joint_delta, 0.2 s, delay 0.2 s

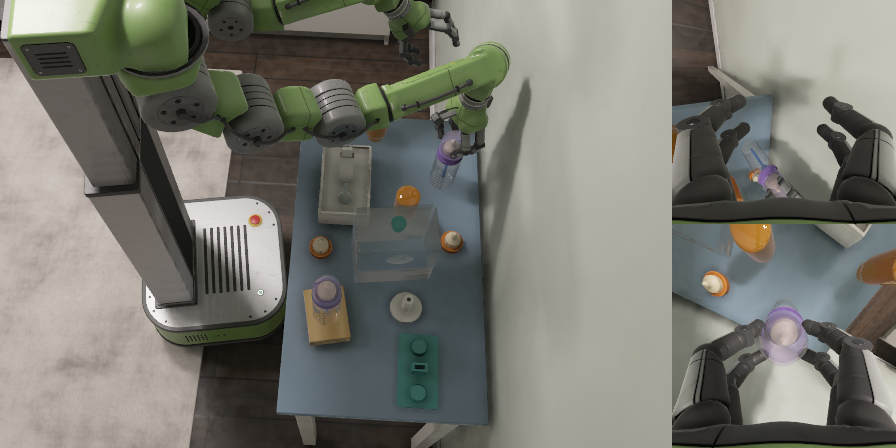R joints -13 39 15 47 132 129 36, 656 -76 182, -7 -3 -100, -34 94 0, 39, tips 20 -28 145, 18 27 145, -18 26 144, -18 -27 145. L joints -1 -17 51 75 28 -81 -160, 651 167 212, 63 -9 -77, 77 -4 63, 85, tips 19 51 146, 18 -50 147, -18 -50 147, -18 50 147. Torso joints 843. Base. Camera 286 -808 1407, 6 41 -91, 99 -12 1

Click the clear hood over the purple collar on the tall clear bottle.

R500500498500503496502485t498528489i500461482m500460480r500541480 L500500500500500500500501t500500500i500499500m500500500r500500500 B500500500
